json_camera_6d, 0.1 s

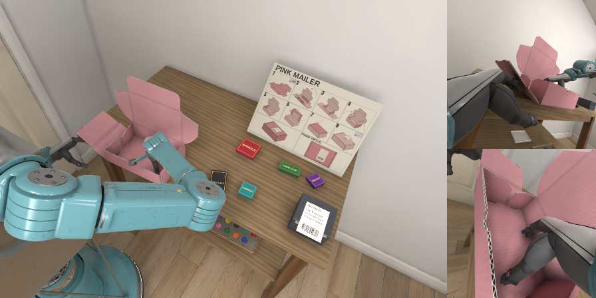R -262 36 1024, -8 62 78, -34 -75 56, 96, tips 15 -11 123, 21 106 124, 4 108 125. L -500 23 1016, 91 41 5, -39 89 -22, 67, tips 15 -6 125, 20 -87 125, 4 -88 125. Base. Camera 841, 8 -64 -76
{"right": {"position": [-0.262, 0.036, 1.024], "rotation": [-0.937, 0.224, -0.270, -0.342, -0.752, 0.563], "gripper": 0.096, "thumb": [0.015, -0.011, 0.123], "index": [0.021, 0.106, 0.124], "middle": [0.004, 0.108, 0.125]}, "left": {"position": [-0.500, 0.023, 1.016], "rotation": [0.134, -0.180, -0.975, -0.393, 0.893, -0.219], "gripper": 0.067, "thumb": [0.015, -0.006, 0.125], "index": [0.020, -0.087, 0.125], "middle": [0.004, -0.088, 0.125]}, "base": [0.000, 0.000, 0.000]}

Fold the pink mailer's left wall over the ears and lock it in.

{"right": {"position": [-0.262, 0.053, 1.036], "rotation": [-0.938, 0.215, -0.274, -0.339, -0.739, 0.582], "gripper": 0.096, "thumb": [0.018, -0.007, 0.124], "index": [0.021, 0.106, 0.124], "middle": [0.004, 0.110, 0.126]}, "left": {"position": [-0.494, 0.008, 1.017], "rotation": [0.083, -0.021, -0.996, -0.432, 0.900, -0.055], "gripper": 0.068, "thumb": [0.015, -0.006, 0.125], "index": [0.021, -0.088, 0.125], "middle": [0.004, -0.088, 0.125]}, "base": [0.000, 0.000, 0.000]}
